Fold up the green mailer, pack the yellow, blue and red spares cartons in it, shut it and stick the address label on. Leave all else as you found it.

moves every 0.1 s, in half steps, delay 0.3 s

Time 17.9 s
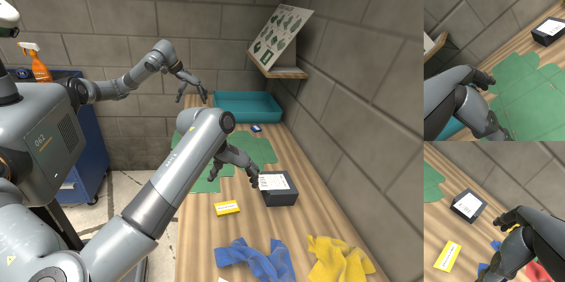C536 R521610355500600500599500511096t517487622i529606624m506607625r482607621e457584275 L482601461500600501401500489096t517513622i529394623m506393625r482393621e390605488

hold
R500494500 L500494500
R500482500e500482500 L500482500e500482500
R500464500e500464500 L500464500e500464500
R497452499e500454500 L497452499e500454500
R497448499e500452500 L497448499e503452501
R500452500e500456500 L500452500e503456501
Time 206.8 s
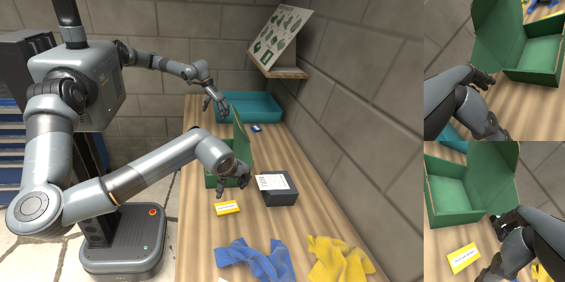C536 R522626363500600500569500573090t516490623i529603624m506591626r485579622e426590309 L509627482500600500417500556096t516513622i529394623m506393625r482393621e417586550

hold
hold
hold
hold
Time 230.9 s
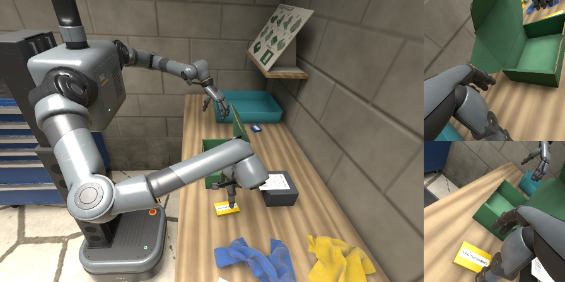C536 R522640367500600500482500598081t517498624i528596625m506596625r483596621e445595321 L509627482500600500417500556096t516513622i529394623m506393625r482393621e417586550

hold
hold
R500498500
hold
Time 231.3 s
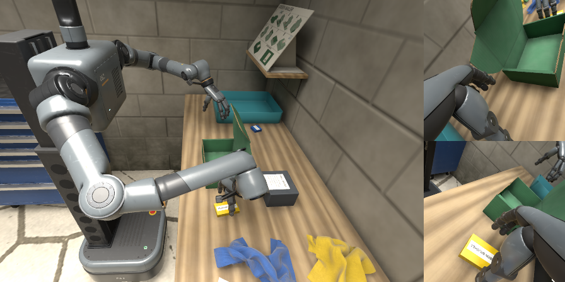C536 R522651367500600500474500597081t517498624i528596625m506596625r483596621e447598324 L509627482500600500417500556096t516513622i529394623m506393625r482393621e417586550

R502498499
R504498498
hold
R500500500
hold
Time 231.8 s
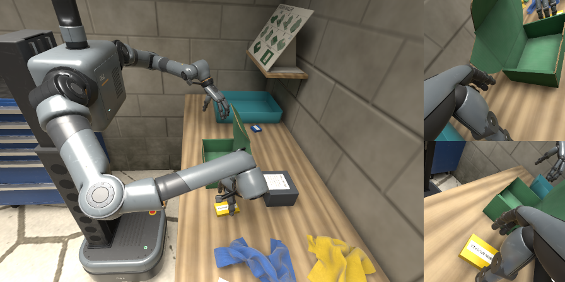C536 R522651367500600500474500597081t517498624i528596625m506596625r483596621e447598324 L509627482500600500417500556096t516513622i529394623m506393625r482393621e417586550

hold
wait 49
R498520501t500499500i500499500m500499500r500499500
R499538503500498500500t500504500i499494500m500493500r501493500
R501542502t500510500i499489500m500488500r501488500
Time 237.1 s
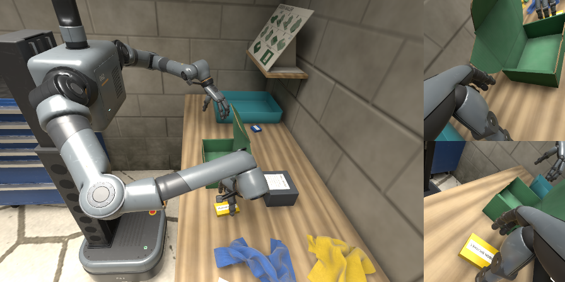C536 R522651367500600500474500597081t517498624i528596625m506596625r483596621e447598324 L509627482500600500417500556096t516513622i529394623m506393625r482393621e417586550

R501536502i499489500m500488500r501488500
R500522500t500508499i499489500m500488500r501488500
Rt500508499i499489500m500489500r501489500
Rt500509500i500495500m500495500r500495500
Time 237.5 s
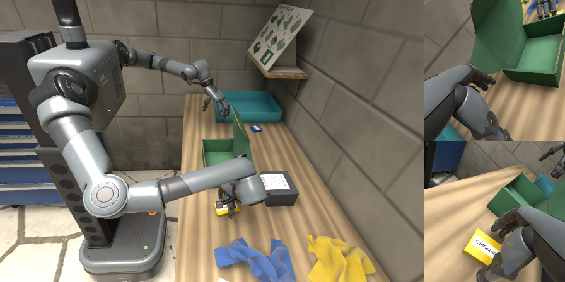C536 R522658367500600500473500596066t517504624i527587625m506587625r484587621e447600326 L509627482500600500417500556096t516513622i529394623m506393625r482393621e417586550

Rt500504500m500499500r500496500
Rt500503500i500497500m500499500r500495500
Rt501509499i499493499m500496499r500498500
Rt501515498i499490498m500495499r500497499
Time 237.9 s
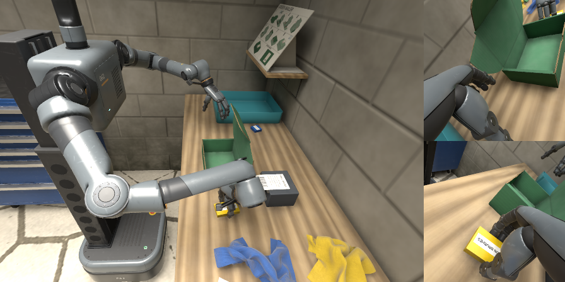C536 R522660367500600500473500596048t517513624i526577625m506577625r485576621e447601327 L509627482500600500417500556096t516513622i529394623m506393625r482393621e417586550

R498498501
R498482501t501517498i499490498m500494499
R500466500r500498500
R500458500
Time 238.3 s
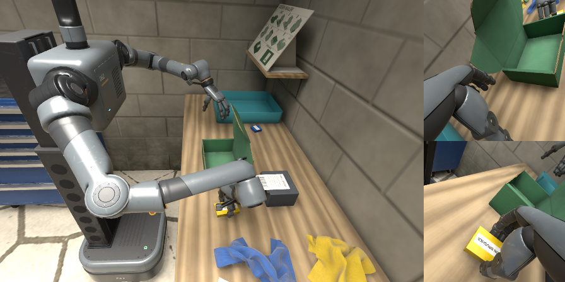C536 R522660367500600500473500596045t517513624i526575625m506575624r485575621e447601327 L509627482500600500417500556096t516513622i529394623m506393625r482393621e417586550

R499460498
R500474500
hold
hold
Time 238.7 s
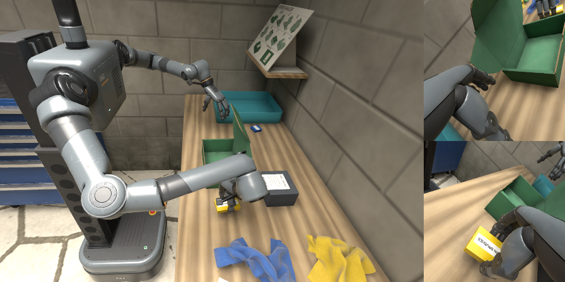C536 R522653367500600500473500596045t517513624i526575624m506575625r485574621e447599325 L509627482500600500417500556096t516513622i529394623m506393625r482393621e417586550

hold
hold
hold
hold
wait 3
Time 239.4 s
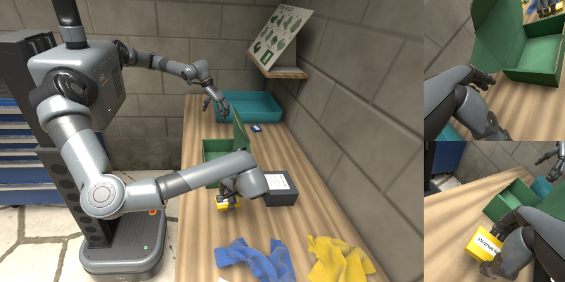C536 R522651367500600500473500596045t517513624i526575624m506575625r485574621e447598325 L509627482500600500417500556096t516513622i529394623m506393625r482393621e417586550

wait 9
Rt500517498
hold
hold
hold
R500490504500516500500e490494487
R500480511500532500500
R501476513500538500500
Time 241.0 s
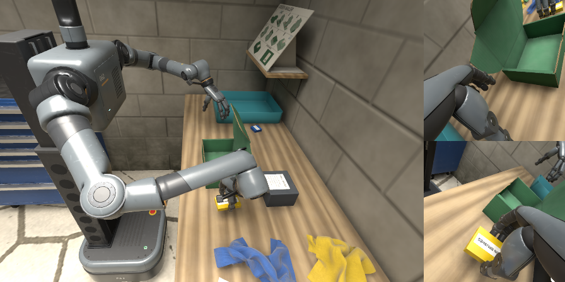C536 R522651367500600500473500596045t516513624i526575624m506575625r485575621e447598325 L509627482500600500417500556096t516513622i529394623m506393625r482393621e417586550

R500478511500538500500
R500478511500538500500
R501478513500538500500
R503476512502538499500
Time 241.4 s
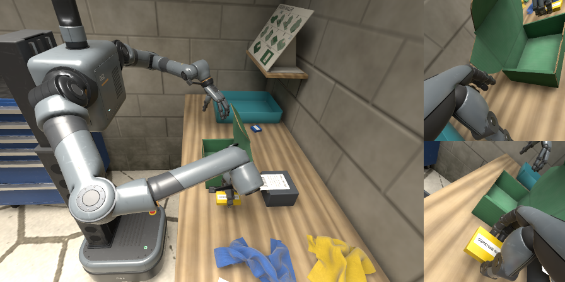C536 R522647369500600500496500600045t516513624i526575624m506575625r485575621e443597321 L509627482500600500417500556096t516513622i529394623m506393625r482393621e417586550

R502476510502538499500
R501478513500538500500
R500478515500538500500
R500480520500538500500
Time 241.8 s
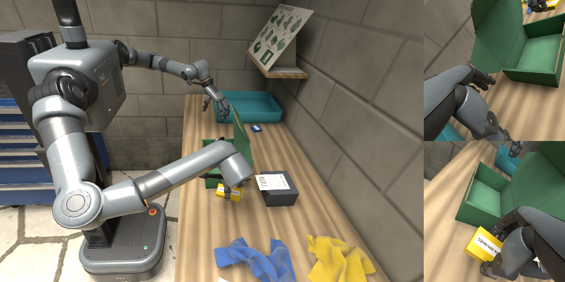C536 R523642372500600500525500597045t516513624i526575624m506575625r485575621e438597318 L509627482500600500417500556096t516513622i529394623m506393625r482393621e417586550

R501480526500538500500
R498482536500538500500
R497484547500538500500
R494488562500536500500
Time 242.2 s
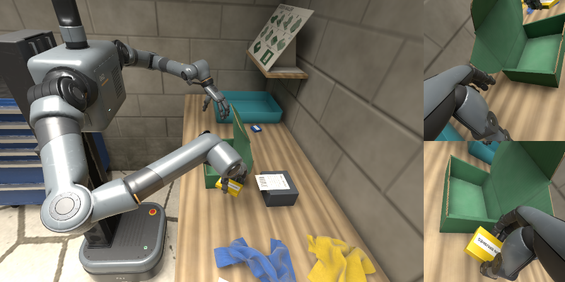C536 R523637376500600500552500585045t516513624i526575624m506575625r485575621e434597315 L509627482500600500417500556096t516513622i529394623m506393625r482393621e417586550

R494490575500536500500
R490494592499538498500
R489496603499536498500
R489496608502536499500
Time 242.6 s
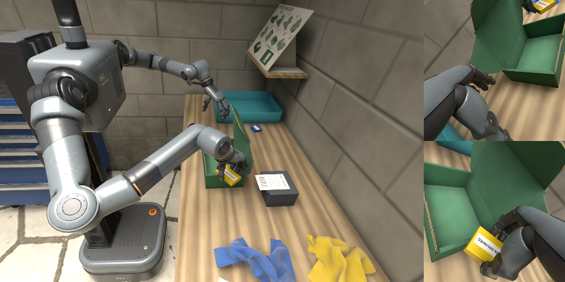C536 R522634387499600500574501567045t516513624i526575624m506575625r485575621e434600317 L509627482500600500417500556096t516513622i529394623m506393625r482393621e417586550

R489498608502536499500t502517498i500491499
R488498606500534500500
R489500603500532500500
R490518596500530500500
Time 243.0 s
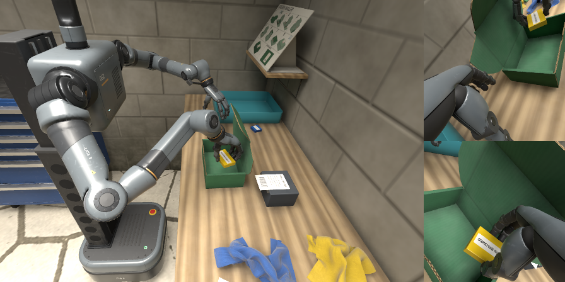C536 R520633410500600500590500544045t516513624i526575624m506575625r485575621e442609330 L509627482500600500417500556096t516513622i529394623m506393625r482393621e417586550

R492538580499526498500
R495560548499516498500
R497578517
R498582501e480514494
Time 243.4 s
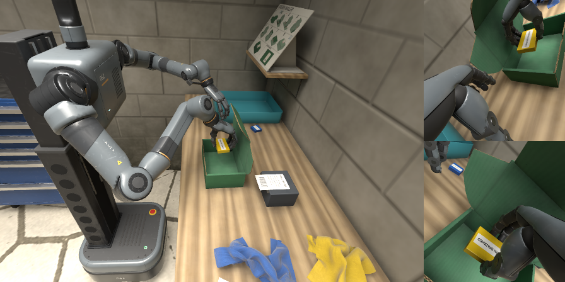C536 R518636431499600500598501521045t517513624i526575625m506575625r485575621e450615349 L509627482500600500417500556096t516513622i529394623m506393625r482393621e417586550

R498572496e483510492
R499554498
R498538501
R500518500
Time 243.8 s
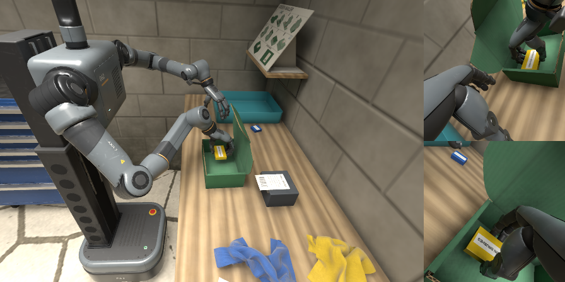C536 R518652435500600499599500516045t517513624i526575625m506575625r485575621e448619355 L509627482500600500417500556096t516513622i529394623m506393625r482393621e417586550

hold
hold
hold
hold
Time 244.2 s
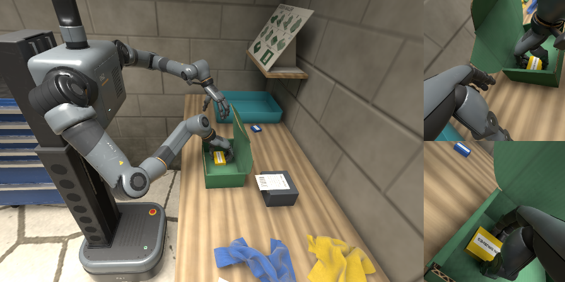C536 R518659436500600500599500517045t517513624i526575625m506575625r485575621e446620354 L509627482500600500417500556096t516513622i529394623m506393625r482393621e417586550

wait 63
Ri500492499m500496500r499498499 Lt500497501i500502501
Rt501508500i500496500m500498500r500499500 Lt500489502i499509501m500506500r501506500
Rt500499500i500499500m500500499r500500501 Lm500511500r501512500
Ri500501500m500501500r500501500 Lm500511500r501511500
Rt500499500i500502500m500502500r500502500 Lt500497500i500504500m500504500r500504500
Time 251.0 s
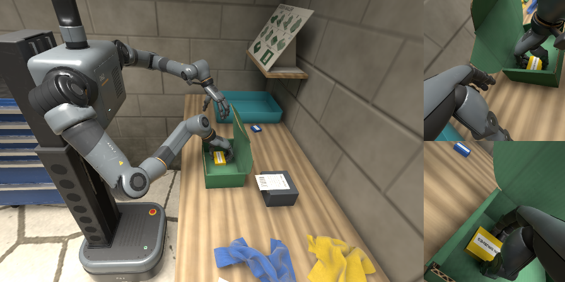C536 R518659435500600500599500517045t517513624i526575625m506575625r485575621e446620354 L509627482500600500417500556096t516512622i529394624m506393625r482393621e417586550

Rt500499500i500502500m500502500r500503500 Lt500499500i500502500m500499500r500502500
Rt500497500i500503500m500503500r500504500 Lt500495501i500504501m500501500
Rt500493500i501510500m500510500r499511500 Lt500499500i500501500m500502500
Rt500490500i501513500m500513500r499513500 Lt500496500i500503500m500501500
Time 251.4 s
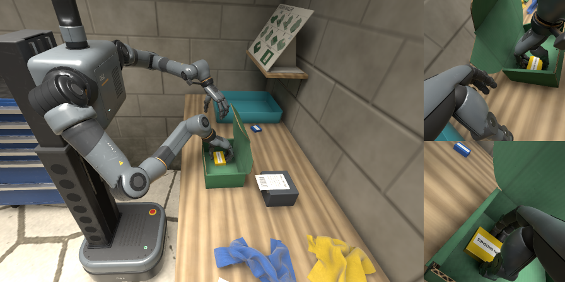C536 R518659435500600500599500517049t517511624i526577625m506576625r485576621e446620354 L509627482500600500417500556081t517502624i528404625m506404625r483405621e417586550

Rt500494500 Lt500491500i500505500m500502500
Lt500502500i500499500m500500499
Lm500501500
Lt500506499
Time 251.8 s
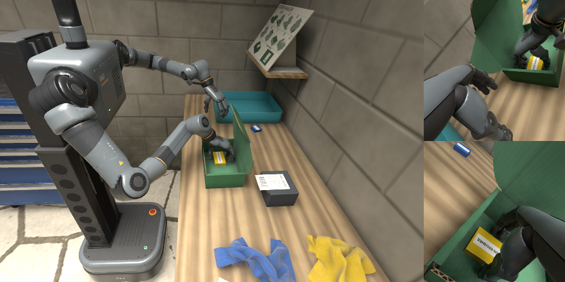C536 R518659435500600500599500517065t517504624i527586625m506586625r484587622e446620354 L509627482500600500417500556076t517499624i528407625m506405625r483406621e417586550

hold
hold
R500480500 L502504495501490502500
R500448500 L506512484501476502500
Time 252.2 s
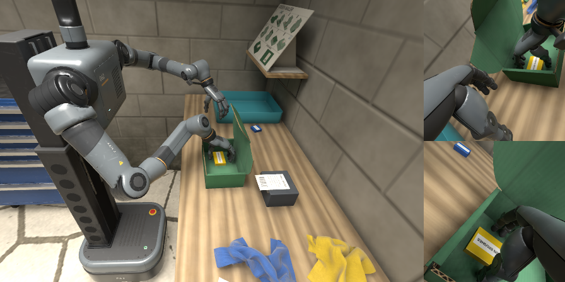C536 R518659435500600500599500517072t517502624i528591625m506591625r483591621e446620354 L509627482500600500417500556077t517500624i528407625m506406625r483406621e417586550

R500428500 L507516477502468499500
R499426498 L507518475502466499500
R499428494e522482499 L509518476500464500500
R499428487e521480493 L516518482499464498500
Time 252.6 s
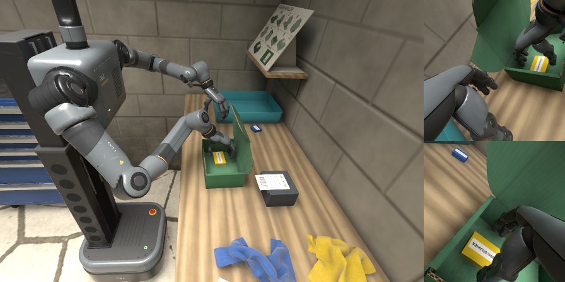C536 R518652436500600500599500517072t517502624i528591625m506591625r483591621e447619354 L510629480499600500411499545078t517501623i528407625m506406625r483406621e418589548

R494442467 L529522496500466500500
R489464441 L543526514500468500500
R485480426 L557526534502474499500
R485486421 L566524550502484499500
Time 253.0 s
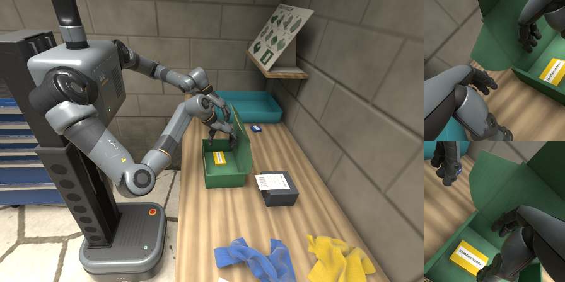C536 R517636433500600500599500517072t517502624i528591625m506591625r483591621e451616354 L513633475500600500402500520078t517501623i528407625m506406625r483406621e422597543

R487488421 L571524561500490500500
R487490421 L572522564499492498500
R489492422499496503500 L573520562499492498500
R495494419500492500500e457478438 L577518556499490498500
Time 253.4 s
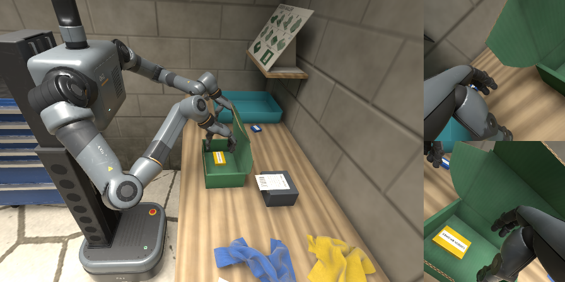C536 R514631417500600500599500517072t517502624i528591625m506591625r483591621e446615343 L526638484499600500400499503078t517501623i528407625m506406625r483406621e428600538

R499496418500488500500 L584520546499486498500
R499498418500488500500 L588522535501482497500
R501498419500488500500 L591520528501480497500
R501498419498486501500 L594520520499478498500
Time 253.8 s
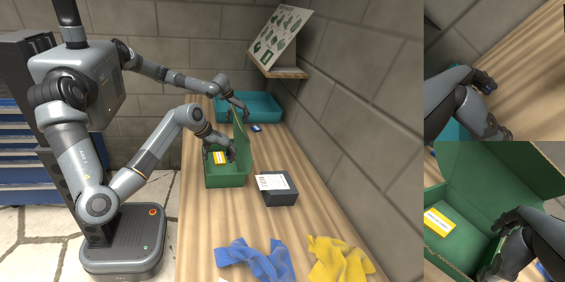C536 R512630400500600500598500521072t517502624i528591625m506591625r483591621e436613329 L543643497499600500400499495078t517501623i528407625m506406625r483406621e434600535

R501498419498486501500 L592524514500476500500
R502498420500488500500 L587530509502478499500e575470412
R501498438500490500500 L564522507501484497500e557468431
L530506504e525482467
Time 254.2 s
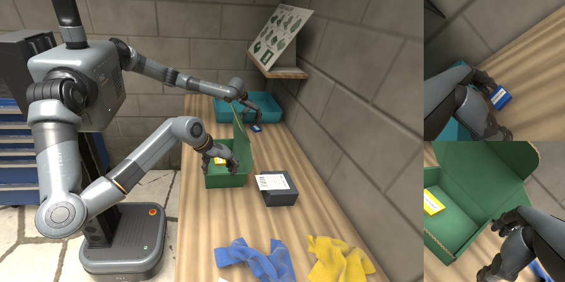C536 R512629382500600500595500531072t517502624i528591625m506591625r483591621e425606318 L563648502499600499402499480078t517501623i528407625m506406625r483406621e449599522

R498498496 L506500504
L498500505501498497500
hold
hold
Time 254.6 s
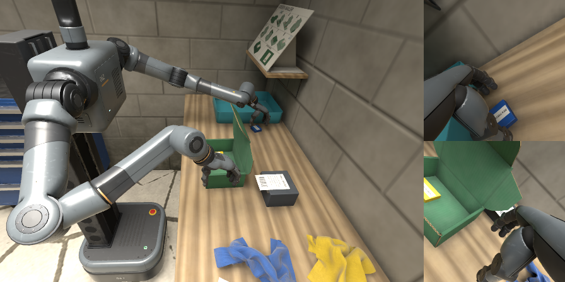C536 R512629371500600500593500537072t517502624i528591625m506591625r483591621e418602312 L574652503499600500404499471078t517501623i528407625m506406625r483406621e461593508

hold
hold
L497518503t500496500i500502500m500503500r500502500
L495538504t500491500i499507500m500508500r501508500
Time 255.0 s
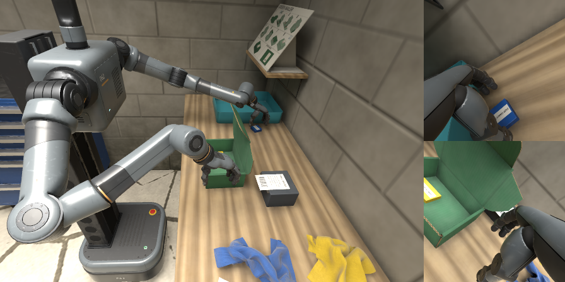C536 R512629371500600500593500537072t517502624i528591625m506591625r483591621e418602312 L573652504500600500405500470078t517501623i528407625m506406625r483406621e460593508

L496544502t500487500i499511500m500512500r501512500
L500538500t500487500i499511500m500512500r501512500
L500522500t500489500i499511500m500512500r501512500
Lt500501500i500500499m500501500r501506500
